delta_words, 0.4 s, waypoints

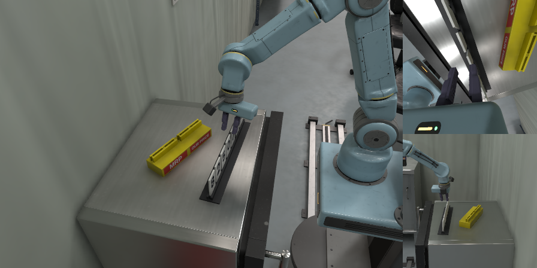R 36 582 713, -16 97 -16, -87 -6 50, 23. Camera 717, -4 65 76, 100 6 0

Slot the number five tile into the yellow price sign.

R left 18 down 23 near 36 tipnear 3 ccw 9 tipright 3
